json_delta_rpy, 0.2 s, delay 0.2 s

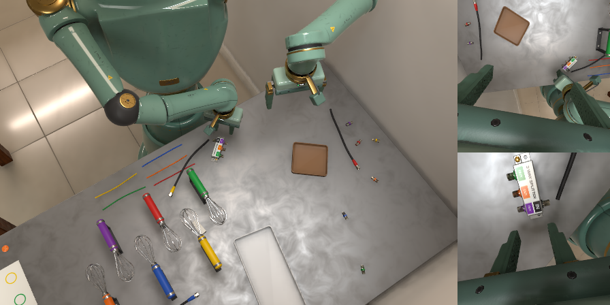R 257 145 57, 0 0 -100, -45 -89 0, 40. L 367 303 372, 0 0 -100, 0 -100 0, 110. Base. Camera 896 43 1337, -40 7 -92, 19 98 0

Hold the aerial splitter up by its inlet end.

{"right": {"position": {"x": 1.2, "y": -2.7, "z": -13.6}, "rotation": {"roll": 0.4, "pitch": 0.2, "yaw": 0.0}}}
